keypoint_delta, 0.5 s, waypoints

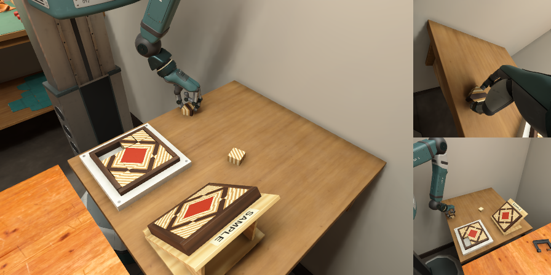R -60 551 773, -1 100 -2, 96 0 -29, 20, tips 16 22 124, 15 71 125, 6 45 65. Base. Camera 575, 0 67 75, 100 0 0

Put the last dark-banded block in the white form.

R494506536526490417498489447t500508498i501493499m500500500 B500500500
